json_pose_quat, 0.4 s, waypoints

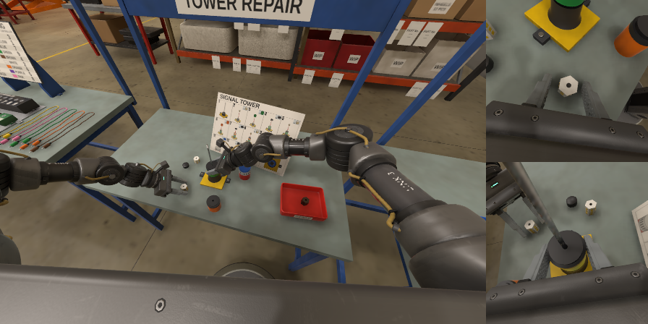R 554 162 86, 17 75 -64, 98 -22 0, 55. L 484 288 19, 20 -65 -73, -95 -30 0, 50. Base. Camera 126 4 666, 62 3 -78, 5 -100 0
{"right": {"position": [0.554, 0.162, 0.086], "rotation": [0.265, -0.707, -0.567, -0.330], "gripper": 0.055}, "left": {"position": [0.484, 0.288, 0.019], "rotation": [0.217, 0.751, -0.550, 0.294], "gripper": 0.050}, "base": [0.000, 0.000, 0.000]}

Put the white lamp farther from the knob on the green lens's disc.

{"right": {"position": [0.554, 0.163, 0.082], "rotation": [0.262, -0.707, -0.568, -0.330], "gripper": 0.046}, "left": {"position": [0.484, 0.288, 0.020]}}
